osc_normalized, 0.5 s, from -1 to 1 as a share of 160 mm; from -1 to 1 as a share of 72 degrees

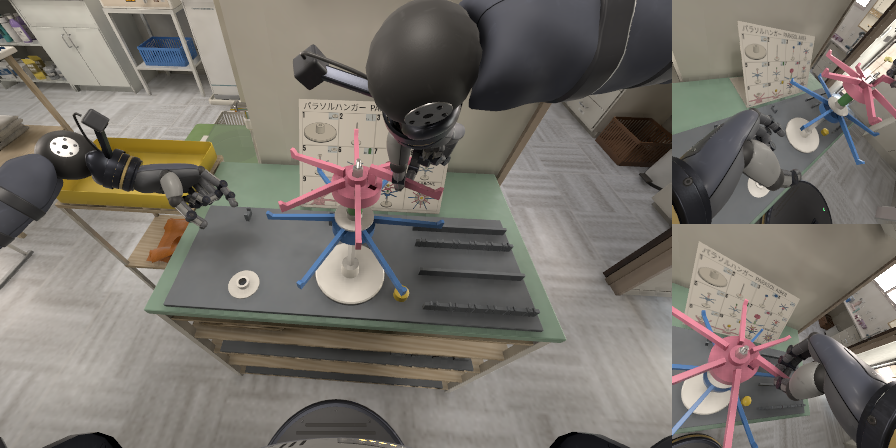R 432 -95 360, 3 -2 -100, 88 -47 4, 3, tips 15 37 124, 23 56 125, 6 55 125, -10 43 56, -22 42 51. L 466 219 248, -50 -67 -55, -86 45 22, 39, tips 15 -10 124, 15 -84 125, 7 -43 74, -10 -40 66, -22 -39 59. Base. Head 0 51. Camera 126 1 629, 63 0 -78, 0 -100 0

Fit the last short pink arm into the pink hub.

[-0.005, -0.004, -0.056, 0.006, 0.014, -0.007, 1.00, 0.000, 0.000, 0.000, 0.000, 0.000, 0.000, 0.000, 0.000, 0.000, 0.000, 0.000, 0.000, 0.000, 0.000, 0.000, 0.000, 0.000, 0.000, 0.000, 0.000, 0.000, 0.19, 0.000, 0.000, 0.000, 0.000, 0.000, 0.000, 0.000, 0.000, 0.000, 0.000, 0.000, 0.000, 0.000, 0.000, 0.000, 0.000, 0.000, 0.000, 0.000, 0.000]
